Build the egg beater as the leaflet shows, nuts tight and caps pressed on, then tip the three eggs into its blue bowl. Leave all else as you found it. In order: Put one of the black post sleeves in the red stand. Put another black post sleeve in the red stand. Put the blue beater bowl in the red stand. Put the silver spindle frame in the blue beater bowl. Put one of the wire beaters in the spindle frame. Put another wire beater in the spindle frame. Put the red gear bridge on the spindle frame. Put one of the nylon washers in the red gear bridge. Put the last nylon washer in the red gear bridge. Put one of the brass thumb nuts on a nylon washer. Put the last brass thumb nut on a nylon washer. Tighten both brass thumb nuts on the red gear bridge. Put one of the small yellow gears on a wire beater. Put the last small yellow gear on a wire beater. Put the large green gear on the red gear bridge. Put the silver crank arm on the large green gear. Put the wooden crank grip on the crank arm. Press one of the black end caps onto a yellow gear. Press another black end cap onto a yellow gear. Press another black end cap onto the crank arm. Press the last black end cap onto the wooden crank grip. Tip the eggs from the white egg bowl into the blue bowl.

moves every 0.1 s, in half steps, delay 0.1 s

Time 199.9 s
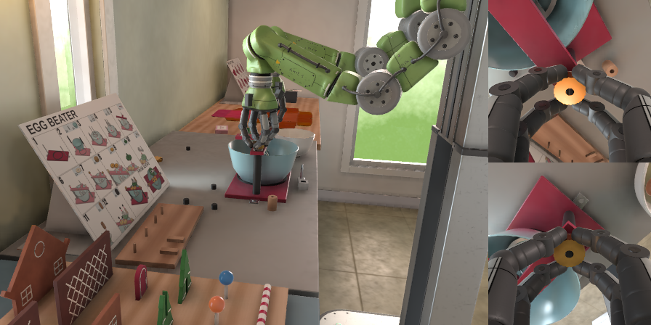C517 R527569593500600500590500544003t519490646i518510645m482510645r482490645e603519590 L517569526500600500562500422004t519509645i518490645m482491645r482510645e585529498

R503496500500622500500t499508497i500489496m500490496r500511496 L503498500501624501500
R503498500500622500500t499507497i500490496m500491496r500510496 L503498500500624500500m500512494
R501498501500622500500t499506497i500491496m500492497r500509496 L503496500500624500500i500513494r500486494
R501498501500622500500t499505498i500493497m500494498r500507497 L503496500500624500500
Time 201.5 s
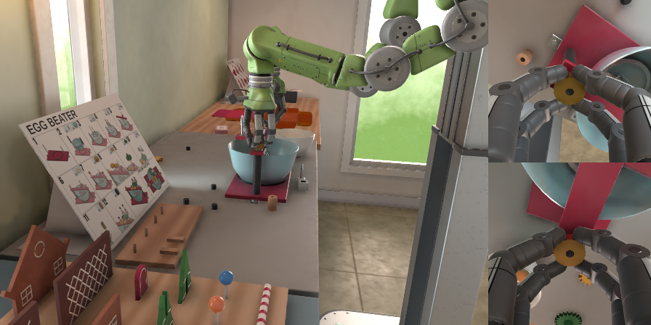C517 R527569593500600500401500490006t519489646i518511646m482512646r482489646e599533590 L517569526501600500474500597004t519509645i518490645m482491645r482510645e588515497

R503498500500622500500t500506498i500492497m500492497r500507497 L503496500501624501500i500514494m500513494r500486493
R503498500501622501500i500491497m500491497r500508497 L503498500500624500500
R503498500501612501500t499506498 L501498501500616500500i500513494m500512495
R503498500499572501500t499505498i500493497m500493498r500507497 L503496500500574500500r500487494
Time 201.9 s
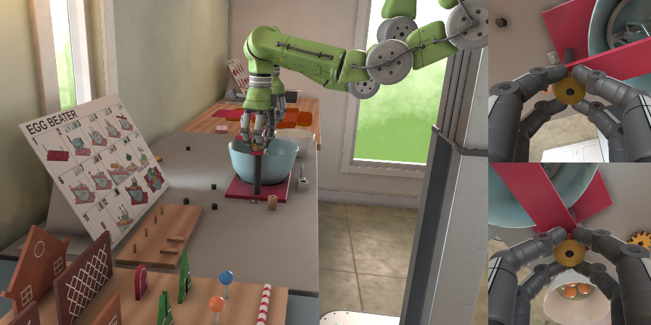C517 R527569593500600501428500569005t519490646i518510646m482511645r482489646e599534590 L517569526500600500558500581004t519509645i518490645m482491645r482510645e589512497

R503498500499530501500t499504498i500494498m500495498r500505498 L503496500
R503498500500506500500t499503499i500496499m500497499r500503499 L503498500500504500500
Rt499502499i500497499m500498499r500502499 Lt499494497i500512494m500511494r500488494
Ri501498499 Lt499496498i500509496m500508496r500490496
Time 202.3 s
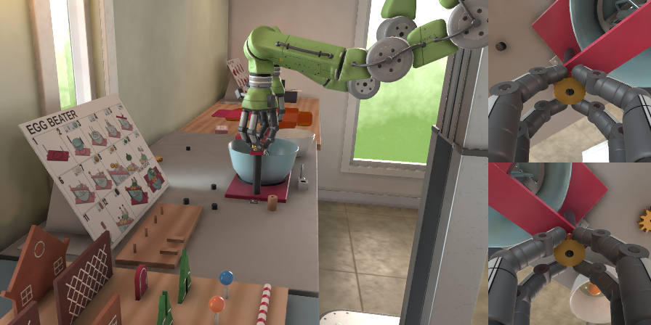C517 R527569593500600500445500584005t519489646i518511646m482511646r482489646e599534590 L517569526500600500575500566004t519509645i518490645m482491645r482510645e589510497

Rt500501499m500499499r500501499 Lr500491496
R503498500500496500500t500501500i500499500m500499500r500501500 L503496500500498500500t499499499i500505497m500504498r500495497
R503498500500492500500t500499500i500501500m500501500r500499500 L503496500500492500500t499504501i500498500m500497500r500502500
R503498500500484500500r500499500 L503496500500484500500t500507501i500493501m500492501r500507501
R503500500500476500500t500498500i500502500m500502500r500498500 L503496500500476500500t500507502i500492502m500492502r500508502
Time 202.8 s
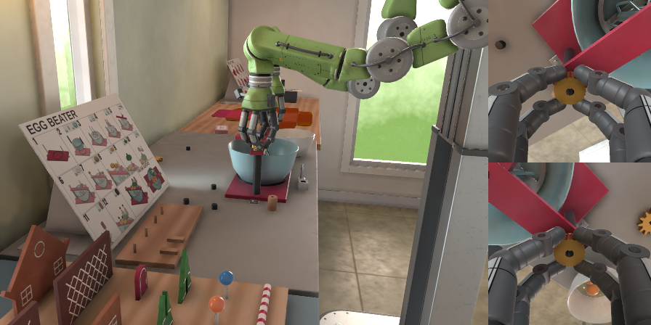C517 R527569593500600500442500581007t519489646i518512646m482512646r482488646e599534590 L517569526500600500572500569008t519512645i518489645m482489645r482512645e588510497

R503500500500458500500t500497500i500502500m500503500r500498500 L503498500500458500500t500506502i500493502m500493502r500507502
R501498501500436500500t500494500i500505500m500505500r500495500 L503500500500436500500t500502501m500497501r500503501
R503498500500410500500t499494500i500505500m500506501 L503500500500410500500i500499500
R500498500500390500500 L501500501500390500500
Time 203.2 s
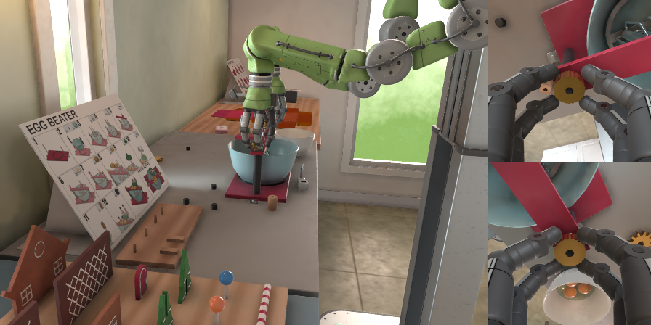C517 R527569593500600500416500555016t519484646i518516647m482516646r482484646e599533590 L517569526500600500542500591022t519519647i518481647m482481647r482519647e588512497

R501500499500380500500t500499500i500501500m500501500 L500500500499380501500m500501500
R501500499500378500500 L501500499499378501500i500501500
R503500500500378500500t500501500r500500501 L503498500500378500500
R503498500500378500500 L503498500500378500500
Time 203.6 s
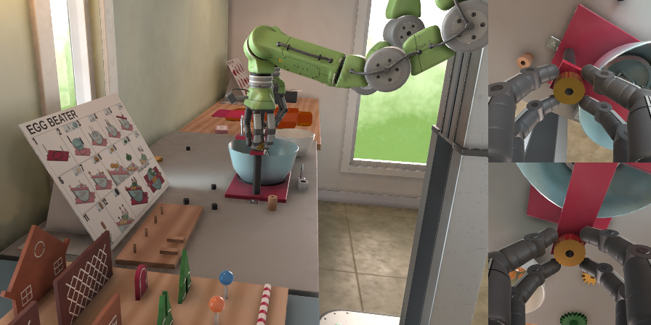C517 R527569593500600500404500473021t519481646i518518647m482518646r482482646e600531590 L517569526500600500460500592021t519518647i518482647m482482647r482519647e588515497

R503498500500380500500 L503498500500378500500
R501498499500378500500m500500501 L501498499500378500500
R501498499500378500500 L501500499500378500500
R503498500500378500500 L501500499500378500500
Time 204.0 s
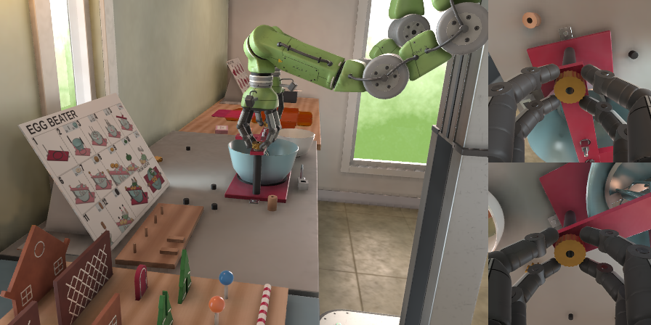C517 R527569593500600500459500409020t518482646i518518647m482518647r482482647e601528590 L517569526500600500404500527021t519518647i518482647m482482647r482519647e588519497

R503500500500378500500 L503500500500378500500
R503498500500378500500 L503498500500378500500
R501498499500378500500 L501498501500378500500
R501498499500378500500 L501500499500378500500
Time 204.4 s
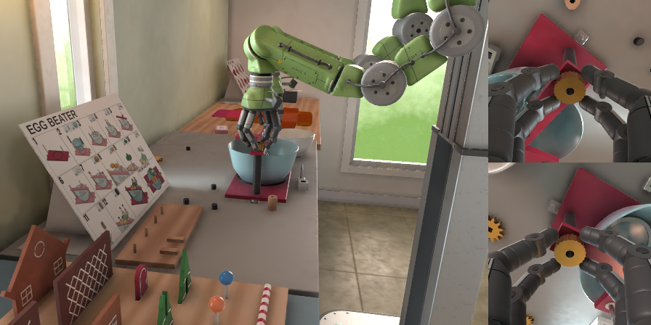C517 R527569593500600500544500410020t518482646i518518647m482518647r482482647e602524590 L517569526500600500417500444021t519518647i518482647m482482647r482519647e587523498

R500498500500378500500 L501500499500378500500
R503500500500378500500 L503498500500378500500
R503500500500378500500 L503498500500378500500
R503498500501378501500 L503498500500378500500
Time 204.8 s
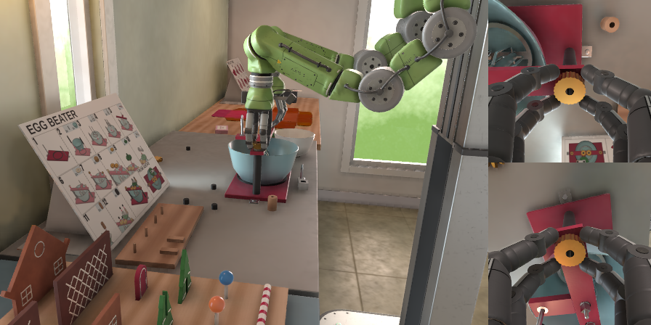C517 R527569593501600500597499477020t518482646i518518647m482518647r482482647e602521590 L517569526500600500491500400021t519518647i518482647m482482647r482519647e586527498

R503498500499378501500 L500500500501378499500
R503498500500380500500 L501500499501378499500
R503500500500380500500 L501500499500378500500
R500498500500378500500 L503498500500378500500
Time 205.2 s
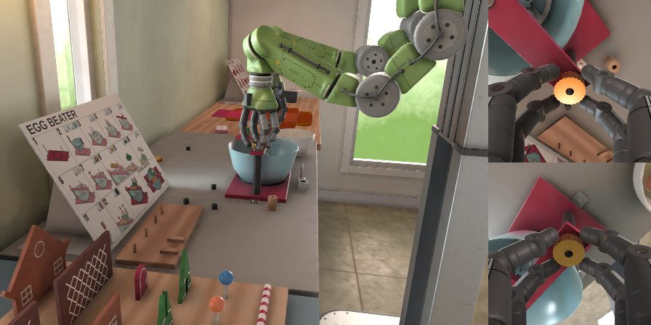C517 R527569593500600500581500559020t518482646i518518647m482518647r482482647e603517590 L517569526500600500571500429021t519518647i518482647m482482647r482519647e585530499

R501498499500378500500 L501498501500378500500
R501498499500378500500 L503498500500378500500
R503500500500378500500 L503500500500378500500
R503498500500386500500 L501500499500386500500
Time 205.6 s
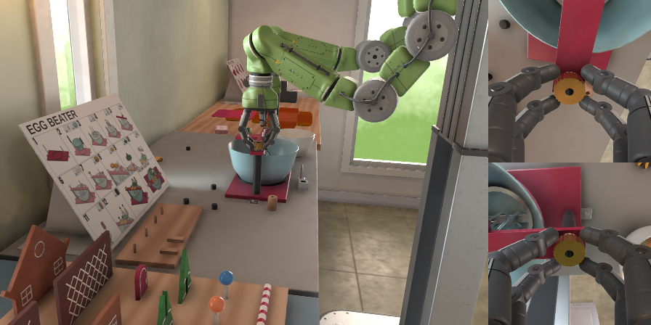C517 R527569593500600500506500600020t518482646i518518647m482518647r482482647e604514590 L517569526500600500600500509021t519518647i518482647m482482647r482519647e584533499

R503498500500426500500 L501498499500426500500
Re503484500 Le507480498
hold
hold
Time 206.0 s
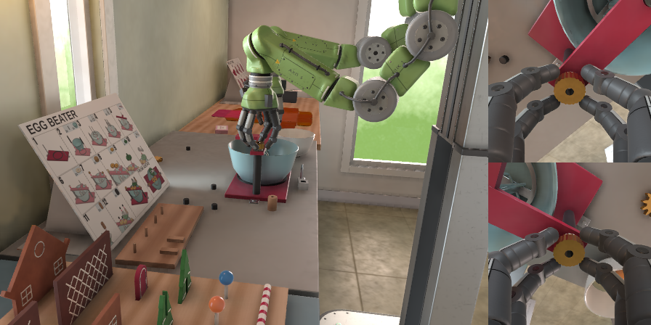C517 R527569593500600500463500593020t518482646i518518647m482518647r482482647e604511590 L517569526500600500586500551021t519518647i518482647m482482647r482519647e584533499

hold
R500500500500504500500t500502500i500497500m500496500r500504500 L500500500500504500500t500496500i500503500m500503500r500496500
R500500500500508500500t500504500i500495500m500494500r500506500 L500500500500508500500t500494500i500506500m500505500r500494500
R501500501499514501500t500504500i500495500 L500500500500514500500t500496500i500503500m500503500r500496500
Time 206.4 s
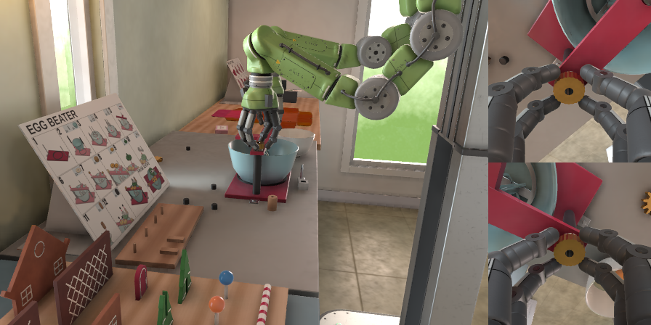C517 R527569593500600500465500594018t518483646i518517647m482516647r482484647e604511590 L517569526500600500587500549017t519516647i518484647m482484647r482517647e584532499

R503498500499524501500t500502500i500498500m500498499r500502499 L503498500499524501500t500494498i500508497m500508497r500492497
R503498500500542500500t500503499i500495498m500493497r500507497 L503498500499544501500t500490495i500514494m500515494r500485493
R501498499500562500500t500507497i500490496m500488495r500512495 L503498500500564500500t500495498i500508497m500508497r500491496
R501498499500590500500 L501498499501590499500t500496498i500508497m500508497r500492497
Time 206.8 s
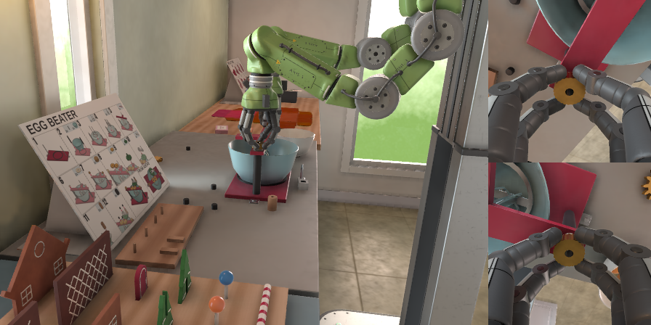C517 R527569593500600500487500599010t518486646i518512646m482511646r482488646e604512590 L517569526500600500596500527004t519510645i518490645m482489645r482511645e585531499

R501498499500610500500t500507497i500490495m500489495r500511495 L503498500500612500500t499496499i500509497m500509497r500491497
R501498499500620500500t500507497i500488494m500487494r500513494 L503498500500622500500t499495497i500509496m500509496
R500496500501622501500t500508496i500487494m500486493r500515493 L503498500500624500500t499494498i500510496m500510496r500489496
R500496500501622501500t500510496i500485493m500484492r500517492 L503498500500622500500t499495498i500509496m500509496r500490496
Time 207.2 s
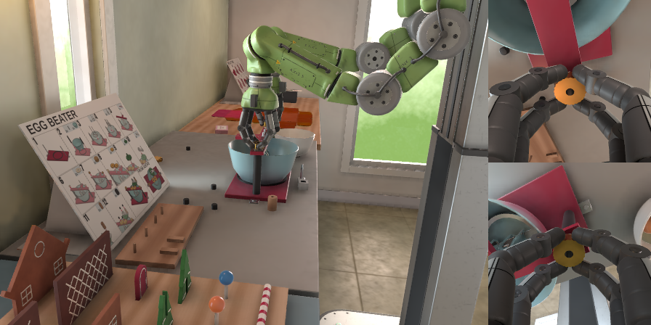C517 R527569593500600500561500579005t519489645i518510645m482509645r482490645e604515590 L517569526500600500587500451004t519510645i518490645m482490645r482511646e585529498

R500496500500622500500t499511495i500483491m500482491r500519490 L503498500500624500500r500491496
R500496500500622500500 L503498500500624500500t499496498i500508497m500508497r500492497
R501496501501622501500i500481491m500481490r500520490 L503498500500624500500t499497498i500506497m500506497r500493497
R501496501501622501500i500482492m500481491r500519491 L501498499500624500500t499497499i500506498m500506498r500494498
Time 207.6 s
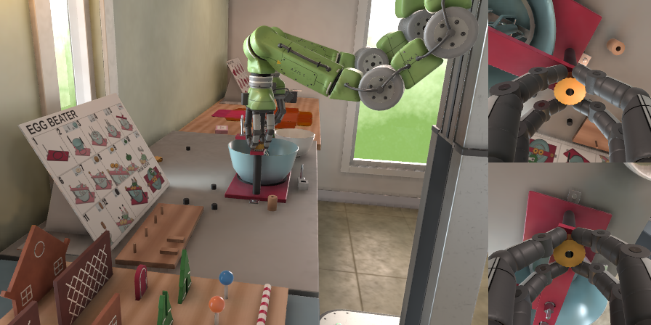C517 R527569593500600500600500504004t519490645i518510645m482509645r482491645e603519590 L517569526500600500517500401004t519510646i518490645m482490645r482511646e586526498

R501496501500622500500r500518491 L501498499500624500500
R501496501500622500500t499510496i500483492m500482492 L501498499500624500500t500495498i500508497m500508497r500492497
R501496501500622500500t499509496i500484492m500483492r500518491 L503498500500622500500t500496498i500508497r500493497
R501496501500622500500i500485493m500484492r500517492 L503498500500622500500t499497498i500506497m500506497r500494497
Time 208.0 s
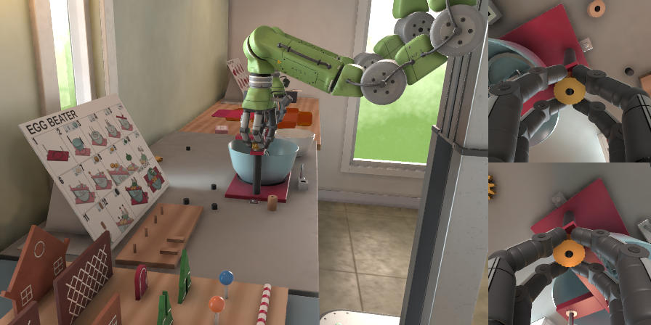C517 R527569593500600500567500426004t519490645i518509645m482508645r482491645e602523590 L517569526500600500434500425004t519510645i518489646m482490646r482511646e587523498

R501496501500622500500t499508497i500486494m500485493r500515493 L503498500500624500500t499498499i500505498r500495498
R501496501500622500500t499507498i500487495m500486494r500514494 L501498499500624500500t499498499m500505498
R501498501500622500500t499506497i500488494m500487494 L500498500500624500500t499496498i500508497m500508497r500492497
R501498501500622500500t499506498i500489495m500488495r500513495 L503498500501624501500t499495498i500510496m500509496r500491497
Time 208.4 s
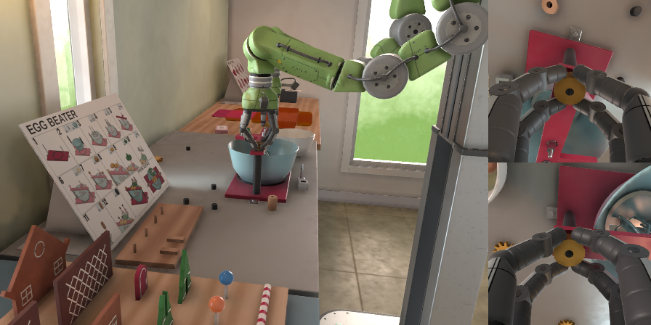C517 R527569593500600500486500401004t519490646i518510646m482509645r482491645e601527590 L517569526501600500400501504005t519510645i518489645m482490646r482511646e587519498

R501498501500620500500t499504498i500491496m500490496r500510496 L503498500501624501500m500510496
R503498500500620500500t499503499i500492497m500491496r500509496 L501498501500624500500
R503498500500622500500t499503499i500494498m500492497r500508497 L501498501499624501500m500509496
R503498500500622500500t499502499m500493497r500507497 L501498501500624500500
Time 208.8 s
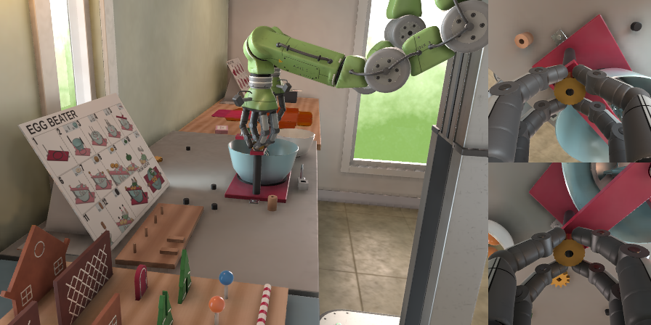C517 R527569593500600500416500446005t519489646i518510646m482509646r482490646e600530590 L517569526500600500440500580004t519510645i518490645m482490645r482511646e588516497

R503498500500622500500i500495498m500494497 L501498501500624500500t499496499i500508497m500508497r500493498
R503498500500622500500t500502499r500506497 L503498500501624501500t499497499i500507497m500507497
R503498500500622500500i501496498m500494498 L503498500501622501500r500494498
R503498500500622500500i501494497m501493497r501507497 L501498501500622500500t499498499i500505498m500505498r500495498
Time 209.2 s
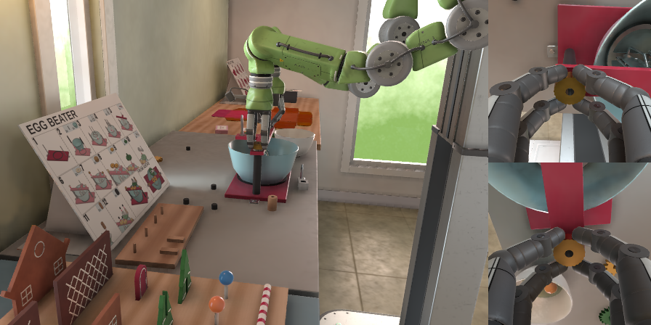C517 R527569593500600500405500531006t519488646i518510646m482510646r482490646e599533590 L517569526500600500524500597004t519510646i518490645m482490646r482511646e589512497

R503498500500612500500t499503499i501493497m501492497r501509497 L503498500500616500500t499499499i500504498m500504498r500497498
R503498500499572501500t499504499i501492497m501491496r501509496 L503498500500576500500i500503499m500503499r500498499
R503498500499528501500t499505498i501491496m501490496r501511495 Lt500499500
R503498500500506500500t499504499i501493498m501492497r501509497 L503498500500504500500t500497499i500506498m500506498r500494498
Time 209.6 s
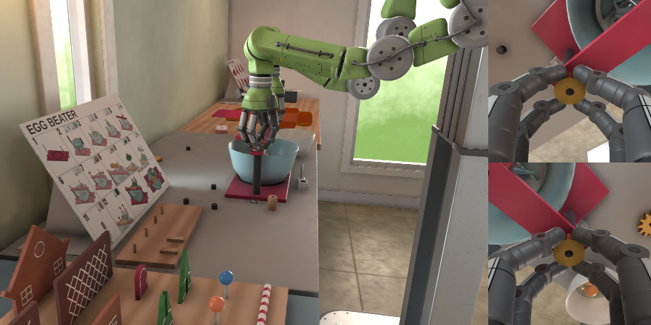C517 R527569593500600500443500582006t519489646i518510646m482509646r482490646e599534590 L517569526500600500579500562005t519511646i518489646m482489646r482512646e589509497

Rt499502499i501496498m501494498r501506497 Lt500495498i500509496m500509496r500492497
Ri501496499r501506498 Lt499496498i500508496m500508496
Rt500501500i500497499m500496499r500504499 Lt499498499i500505498m500505498r500495498
R501498499501496501500t500501500i500499500m500499500r500502500 L503498500500496500500t500499500i500501500m500501500r500499500
R501498499501492501500t500499500i500501500m500500499r500500499 L503498500500492500500t500501500i500499500m500499500r500501500
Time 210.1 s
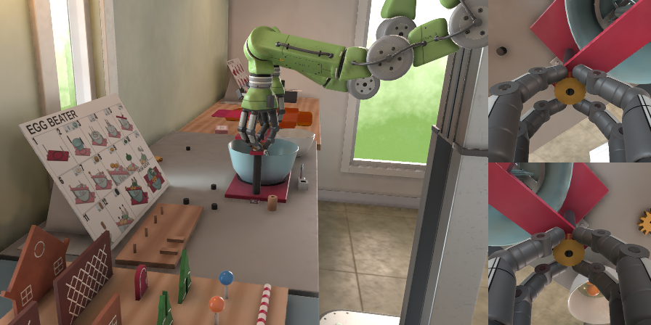C517 R527569593500600500443500582007t519488646i518511646m482510646r482489646e599534590 L517569526500600500578500562005t519510646i518490645m482490646r482511646e589509497

R503498500500484500500m500501500r500499500 L503498500500486500500t500502500i500498500m500499500r500502500
R503498500500476500500t500498500i500502500m500502500r500498500 L503498500500476500500t500502500i500498500m500498500r500503500
R501498499500458500500t500497500i500502500m500503500r500498500 L503498500500456500500t500503500i500497500m500498500r500503500
R501500499500436500500t500495500i500504500m500505500r500496500 L503498500500436500500t500504500i500496500m500496500r500505500
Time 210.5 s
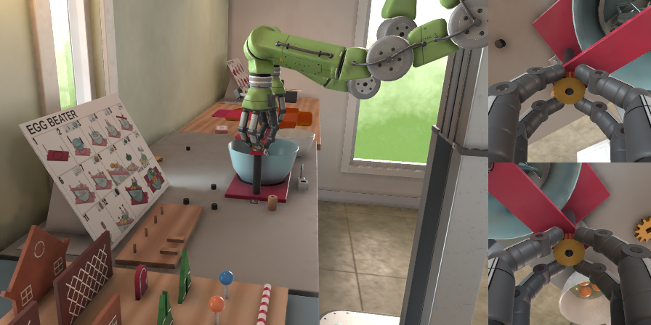C517 R527569593500600500432500574011t519487646i518513646m482511646r482487647e599534590 L517569526500600500569500572009t519512646i518488646m482487646r482513646e589510497

R503500500500410500500i500503499m500505500r500497499 L503500500500410500500i500496500
R503498500500392500500t500499500r500497500 L501500499499390501500i500497500m500498499r500502500
R501498499500382500500i500501500r500498500 L501498499499378501500i500499500
R501498499500378500500 L500498500500376500500t500501500m500499500
